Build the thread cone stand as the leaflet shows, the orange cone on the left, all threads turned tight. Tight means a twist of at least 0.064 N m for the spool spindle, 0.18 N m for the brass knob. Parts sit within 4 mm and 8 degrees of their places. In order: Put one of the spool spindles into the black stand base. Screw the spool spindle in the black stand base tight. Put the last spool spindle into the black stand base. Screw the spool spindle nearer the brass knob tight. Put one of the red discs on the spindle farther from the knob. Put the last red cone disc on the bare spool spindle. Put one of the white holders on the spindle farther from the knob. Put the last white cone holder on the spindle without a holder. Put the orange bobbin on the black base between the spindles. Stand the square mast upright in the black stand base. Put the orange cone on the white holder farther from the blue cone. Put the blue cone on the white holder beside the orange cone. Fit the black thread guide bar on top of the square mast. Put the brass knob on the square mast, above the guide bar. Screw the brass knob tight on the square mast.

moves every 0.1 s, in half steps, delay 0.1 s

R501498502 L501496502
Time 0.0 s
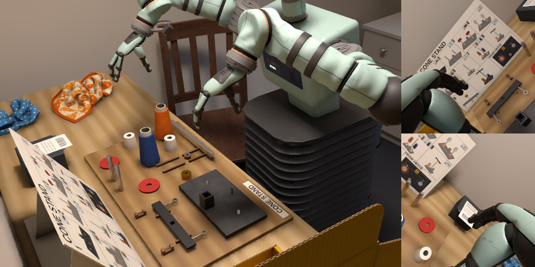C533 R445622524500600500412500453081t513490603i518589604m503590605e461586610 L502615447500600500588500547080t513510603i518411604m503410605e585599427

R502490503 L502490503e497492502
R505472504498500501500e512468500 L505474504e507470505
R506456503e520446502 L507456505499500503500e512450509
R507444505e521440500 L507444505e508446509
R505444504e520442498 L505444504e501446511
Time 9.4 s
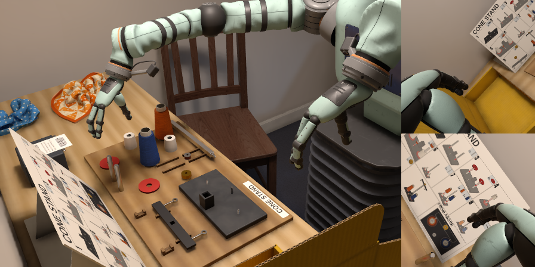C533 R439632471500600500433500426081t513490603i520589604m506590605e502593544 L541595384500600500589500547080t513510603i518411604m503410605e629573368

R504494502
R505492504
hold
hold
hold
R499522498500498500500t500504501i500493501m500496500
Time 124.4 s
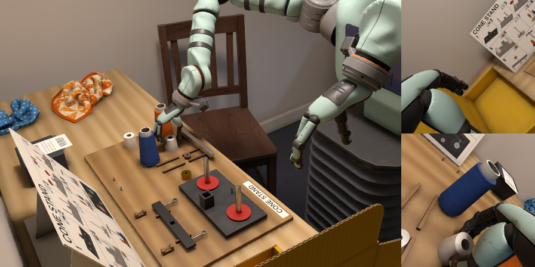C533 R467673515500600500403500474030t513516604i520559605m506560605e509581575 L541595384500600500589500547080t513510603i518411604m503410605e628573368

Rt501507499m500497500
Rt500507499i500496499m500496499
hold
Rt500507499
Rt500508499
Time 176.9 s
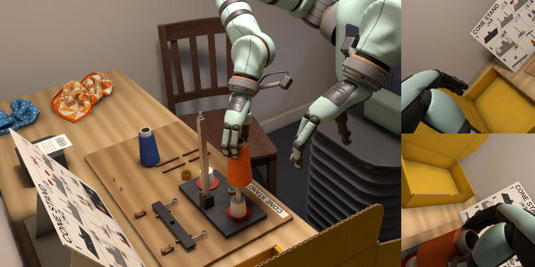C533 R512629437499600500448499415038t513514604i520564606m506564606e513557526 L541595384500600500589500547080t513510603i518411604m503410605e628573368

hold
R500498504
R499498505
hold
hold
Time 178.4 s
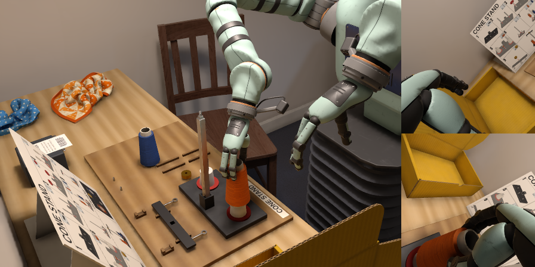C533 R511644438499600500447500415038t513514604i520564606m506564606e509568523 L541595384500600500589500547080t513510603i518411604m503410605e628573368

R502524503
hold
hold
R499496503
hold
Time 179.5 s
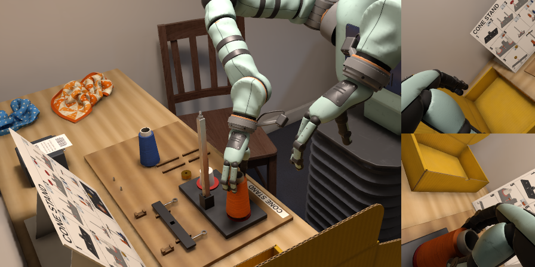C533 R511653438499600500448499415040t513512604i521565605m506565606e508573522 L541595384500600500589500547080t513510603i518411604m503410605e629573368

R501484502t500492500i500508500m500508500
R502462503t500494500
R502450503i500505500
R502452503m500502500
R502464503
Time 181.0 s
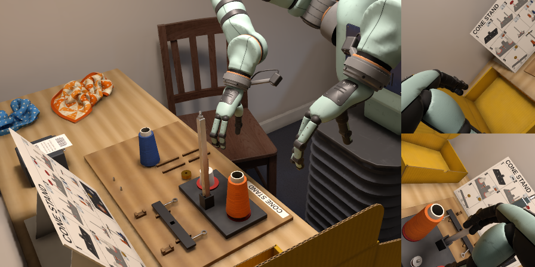C533 R507636459499600500437499422056t513505604i521574605m506574606e510558541 L542595384500600500589500546080t513510603i518411604m503410605e628573368

R428512576500514500500
R428510576500514500500
R428510571500514500500
R425512566500516500500e505512541
R417510561501516502500
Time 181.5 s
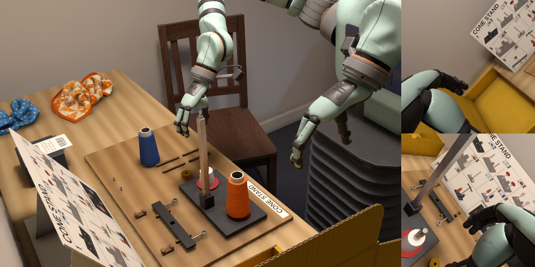C533 R486640479500600499427500432056t513505604i521574605m506574606e509563561 L541595384500600500589500547080t513510603i518411604m503410605e629573368

R414510556501514502500
R415510553500514500500
R414510551500514500500
R418510549501514502500
R432508541501512502500
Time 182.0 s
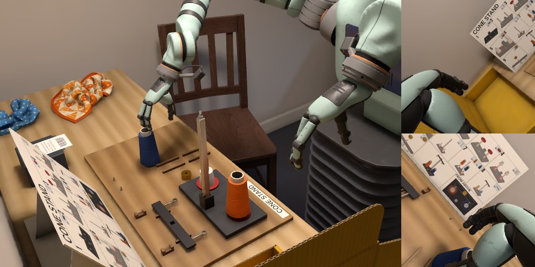C533 R462644494501600500418500442056t513505604i521574605m506574606e510567568 L541595384500600500589500547080t513510603i518411604m503410605e628573368

R452502530499510503500
R477500516e497504495
R494498506e498498492
hold
R503496501500500500500
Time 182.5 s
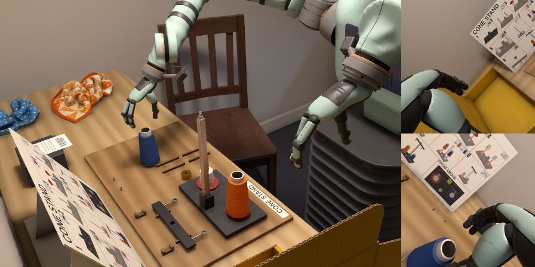C533 R452645499500600500415499447056t513505604i521574605m506574606e509569568 L541595384500600500589500547080t513510603i518411604m503410605e629573368

hold
hold
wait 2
R503496498
R505496497
hold
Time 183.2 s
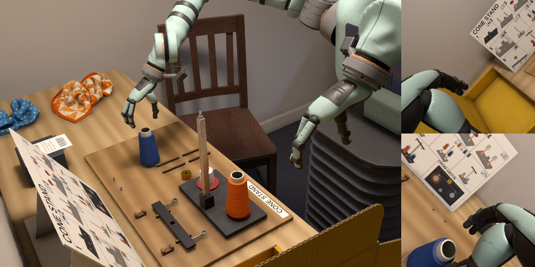C533 R452645499500600500415500447056t513505604i521574605m506574606e509569568 L541595384500600500589500547080t513510603i518411604m503410605e629573368

hold
hold
R501516502t500502500m500499500
R501536502t500507500i499498500m500497499
R501542502t500502500i499500500m500499500
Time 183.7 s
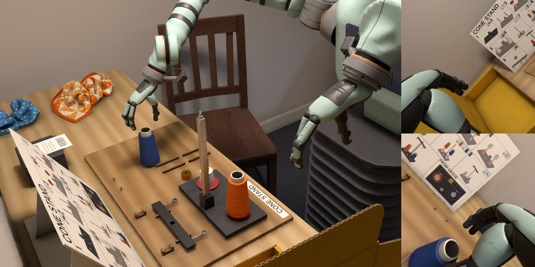C533 R453648499500600500415500447055t513506604i521574605m506574606e509569567 L541595384500600500589500547080t513510603i518411604m503410605e629573368

R501540502t500505500i499497500m500497500
R503534501t500498500i500499500m500499500
R503526501
R503512501m500501500
R503502501502500499500
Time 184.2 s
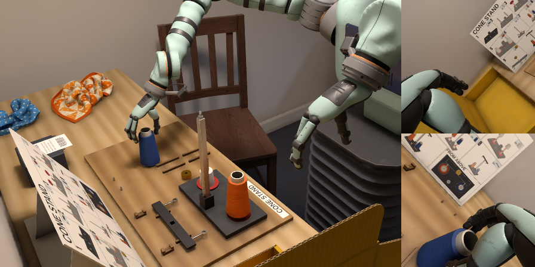C533 R452658499500600500415500447051t513508605i520572605m506571605e507575565 L541595384500600500589500547080t513510603i518411604m503410605e629573368

hold
Rt500503500i500498500m500497500
Rt500505500i500496500m500495500
Ri500496500
Rt500505500i500495500m500495500
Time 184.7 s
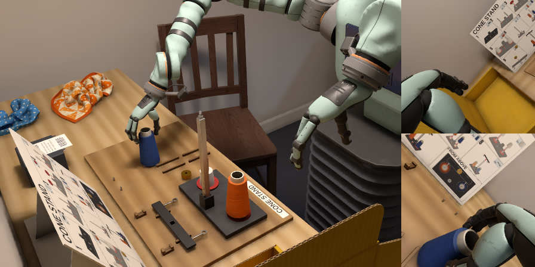C533 R452658499500600500415501447048t513509605i520570605m506570605e506575565 L541595384500600500589500547080t513510603i518411604m503410605e629573368

Rt500504500i500495500m500495500
Rt500504500i500495500m500495500
Rt500499500i500495500m500499500
Rt500502500i500499500m500499500
Rt500507499i500498499m500497499
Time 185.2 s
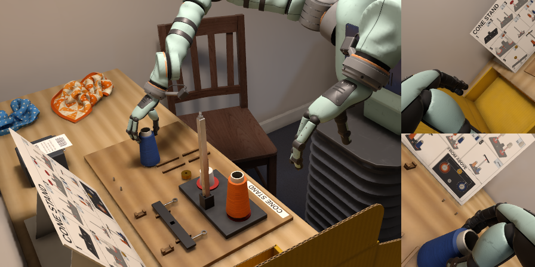C533 R452658499500600500415501447040t513512605i520564606m506564606e506575565 L541595384500600500589500547080t513510603i518411604m503410605e629573368

Rt501513498i500497499m500495498
hold
Rt501512498i499494499m500494498
hold
Rm499494499
hold
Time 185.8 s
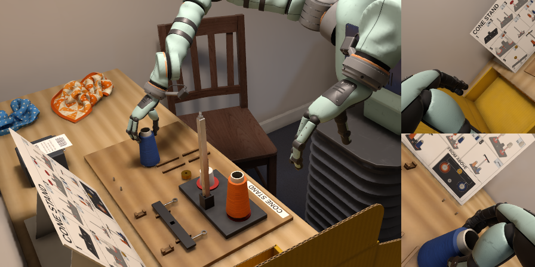C533 R452658499500600500415501447037t513514604i520565605m506564605e506575565 L541595384500600500589500547080t513510603i518411604m503410605e629573368

hold
R503486501
R503476501
R508464498
R517452490
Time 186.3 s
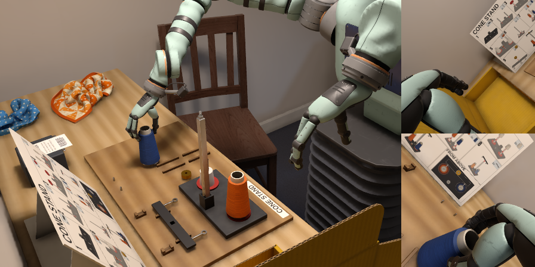C533 R453656499500600500415501447037t513514604i520564605m505564605e507574565 L541595384500600500589500547080t513510603i518411604m503410605e629573368

R540450473e507468492
R560454456500502500500
R570456446
R574454444
R574454444500500500500
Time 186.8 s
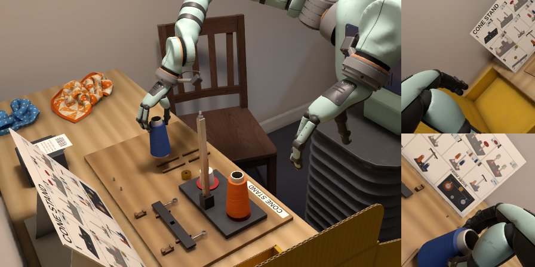C533 R462645492500600500415500448037t513514604i520564605m505564605e509566564 L541595384500600500589500547080t513510603i518411604m503410605e628573368

R574454444
R574454444
R575454446e509462451
R568458450500502500500e512462452
R560464456e511470455
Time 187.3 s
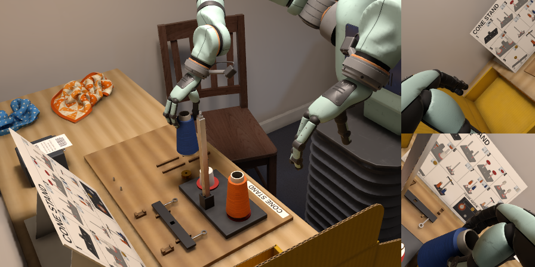C533 R484632474499600500415500448037t513514604i520564605m505564605e511557554 L541595384500600500589500547080t513510603i518411604m503410605e628573368

R541486472e504486468
R523502484e499498478
R510506494e496506489
R503502501e498504497
Re499502498
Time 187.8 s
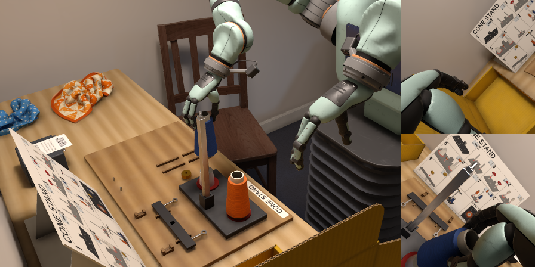C533 R494629466499600500414500449037t513514604i520564605m505564605e512553546 L541595384500600500589500546080t513510603i518411604m503410605e628573368

Rt499511499m501494499
R502498503
R500514504
R498532504
R499548503
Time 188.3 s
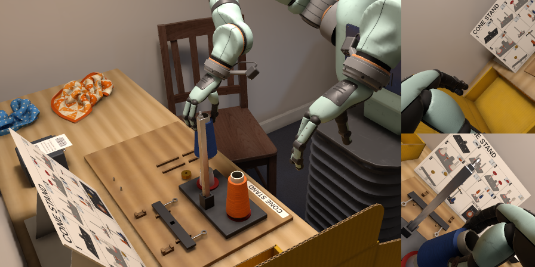C533 R494630467499600500414500449037t512514605i520564605m506564605e512554546 L541595384500600500589500547080t513510603i518411604m503410605e629573368

R499558503t502512498
R502564503
R502564503
R502550503
R503532501
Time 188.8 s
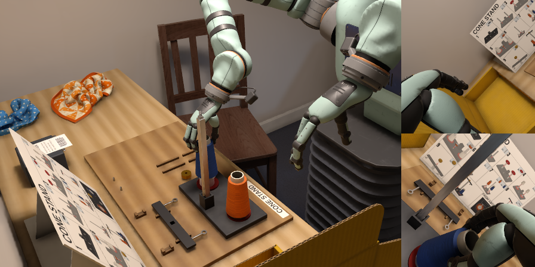C533 R493648467499600500414500449037t512514605i520564605m506564605e507564542 L541595384500600500589500547080t513510603i518411604m503410605e628573368

R501514502
hold
hold
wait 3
R500498504
hold
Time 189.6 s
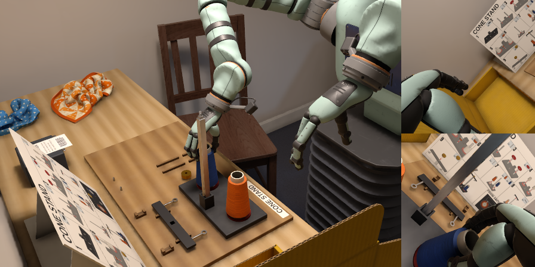C533 R493653467499600500414500449037t512514605i520564605m506564605e506567541 L541595384500600500589500547080t513510603i518411604m503410605e628573368

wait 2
Rt501506499i500497500m500497499
Rt500499500i500499500m500499500
Ri500501500m500501500
Rt500499500i500502500m500502500
Rt500499500i500503500m500503500
R501494502t500497500i500503500m500503500e502492496
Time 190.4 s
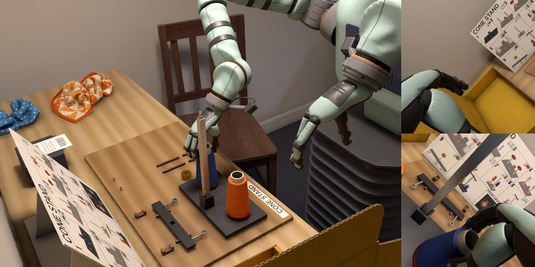C533 R493653467499600500414500449041t513512605i520566605m506565605e506567541 L541595384500600500589500547080t513510603i518411604m503410605e628573368

R501474502t500492500i500508500m500508500
R503454501t500493500
R504450502i500504500
R502456503i500501500
R501474502
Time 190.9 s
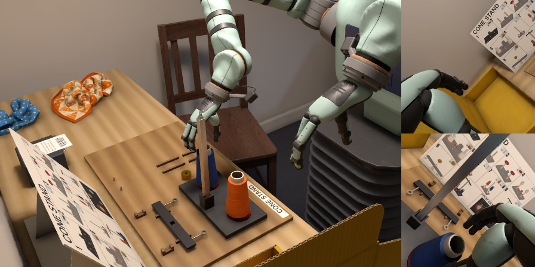C533 R494644467499600500414500449056t513505605i520573605m506573605e508562543 L541595384500600500589500547080t513510603i518411604m503410605e628573368

R501490502m499500500
hold
hold
hold
Rt500499500i499503500m500496499
Rt500494500i497508500m499481491
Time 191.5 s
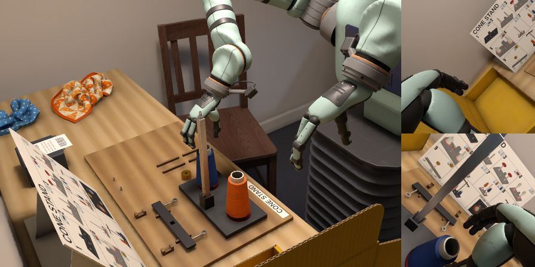C533 R493642467499600500414500449056t513505605i520573605m505574605e509560544 L541595384500600500589500547080t513510603i518411604m503410605e628573368

Rt500489500i495512500m499469476
Rt500487499i494513499m500469466
Rt500490498m500481467
Ri498503499
Ri498502499
